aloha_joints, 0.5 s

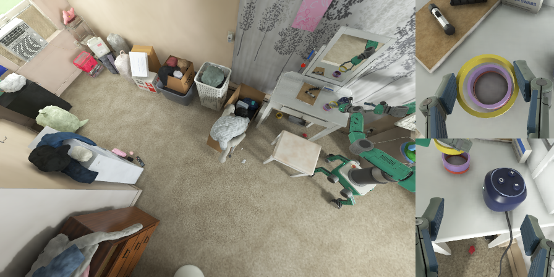R joints 71 40 97 117 24 68 71, 592 -136 552, 79 20 -57, 25 -97 0, 89. L joints 75 7 95 64 33 50 57, 754 -4 508, 76 -21 -62, -28 -96 -1, 67. Torso joints 259. Base. Camera 670 1383 1771, 32 -13 -94, -52 -85 -6
[1.303, 0.129, 1.660, 1.111, 0.575, 0.870, 0.996, 0.58, 1.240, 0.693, 1.695, 2.042, 0.413, 1.193, 1.238, 0.76, 0.259, 0.000, 0.000, 0.000]

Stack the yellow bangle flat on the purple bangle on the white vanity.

[1.259, 0.072, 1.664, 0.975, 0.554, 0.794, 0.969, 0.52, 1.239, 0.694, 1.695, 2.042, 0.413, 1.192, 1.239, 0.76, 0.259, 0.000, 0.000, 0.000]
